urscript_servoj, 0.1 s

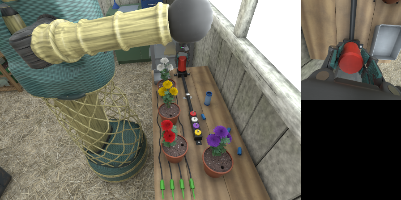R joints 100 2 69 105 95 68 -171, 539 243 93, 0 1 -100, -100 -3 0, 49. Torso joints 693. Camera 610 -649 657, -23 67 -70, 97 24 -9
servoj([1.7512, 0.0321, 1.2120, 1.8380, 1.6580, 1.1790, -2.9823])
rq_move(143)
set_torso([0.693])

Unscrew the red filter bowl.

servoj([1.7515, 0.0341, 1.2114, 1.8395, 1.6578, 1.1784, -2.9829])
rq_move(104)
